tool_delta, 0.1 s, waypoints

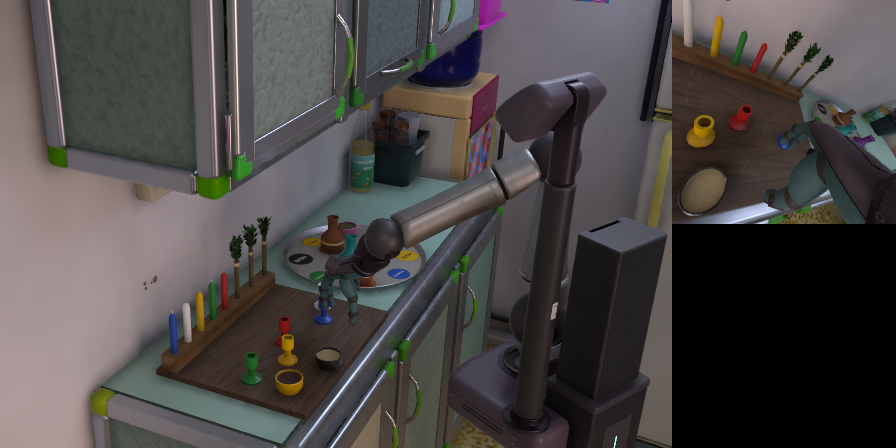R 33 885 1526, 0 100 0, -58 0 81, 69, tips 15 5 125, 24 89 125, 7 89 125, -10 40 66, -21 39 60. Base. Camera 976, 1 41 91, 100 -3 0

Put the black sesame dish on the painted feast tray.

R564444518500501517501t500500500i500500500m500500500r500500499l499500500 B501500500
